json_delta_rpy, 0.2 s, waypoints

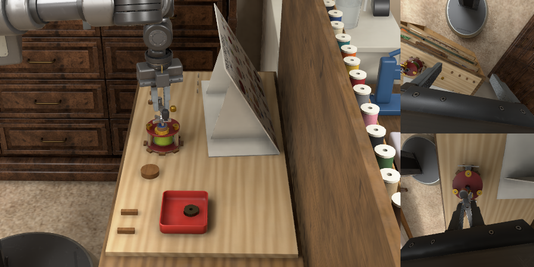R 466 -239 1017, 0 0 -100, 100 2 0, 17. L 307 77 1149, 0 0 -100, 0 100 0, 110. Base. Camera 243 -1721 1912, 18 82 -55, 98 -22 -1

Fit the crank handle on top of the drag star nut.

{"right": {"position": {"x": -0.4, "y": -0.9, "z": -2.2}, "grip": 0.09}, "left": {"position": {"x": -0.1, "y": 0.0, "z": 0.1}}, "base": {"forward": 0.1, "left": 0.0, "turn_left": 0.0}}
